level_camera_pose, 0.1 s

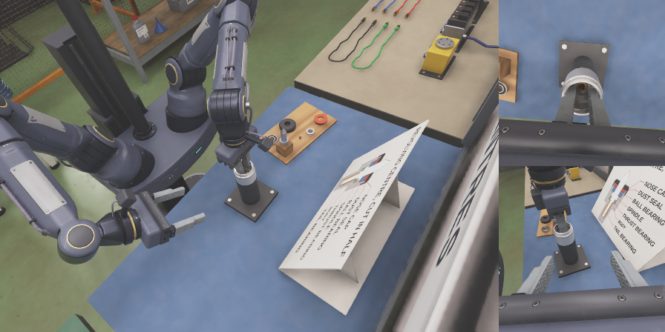R -217 588 347, 71 45 54, 60 0 -80, 80. L -108 670 499, 0 100 1, -61 1 -79, 18. Base. Camera 832, -11 79 60, 99 14 0
R446647337571545554560500420080 L473667375500600501439501421018 B500500500

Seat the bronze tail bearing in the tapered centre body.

L473664375500600501439501421018
